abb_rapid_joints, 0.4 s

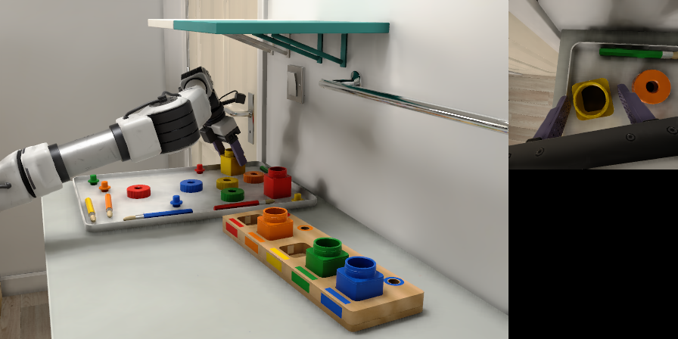R joints 9 105 -89 80 -98 78 57, 831 344 46, 45 14 -88, 29 -96 0, 71. Torso joints 533. Base. Camera 355 -1025 402, 35 90 -26, 93 -36 1
MoveAbsJ [8.7,105.4,-88.5,80.1,-98.2,78.1,57.1], vmax, fine, tool0;
g_MoveTo 71.1;
Set_torso [532.7];
Set_base [0.0,0.0,0.0];

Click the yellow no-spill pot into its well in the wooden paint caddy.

g_MoveTo 44.8;
Set_base [-0.1,-0.1,0.0];
